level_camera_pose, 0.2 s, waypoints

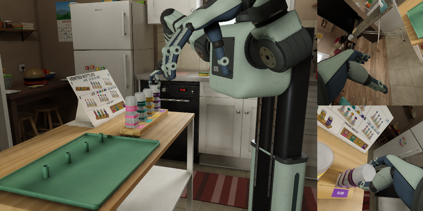R -23 263 1623, 1 100 0, -70 1 72, 49, tips 13 12 104, 20 74 107, 5 74 105, -9 36 47. L 62 47 443, 0 100 0, 96 0 26, 81, tips 13 10 103, 18 -89 104, 3 -90 105, -11 -90 102. Base. Camera 442, 0 23 97, 100 1 0
R494566656501600500430501572049t500500500i500500500m500500500r500500500 L515512361500600500596500526081t500500500i500500500m500500500r500500500 B500500500

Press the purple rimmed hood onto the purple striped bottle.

R494564656501600500430500572034t503535489i499489500m500478495 L516512360500600500596500526081
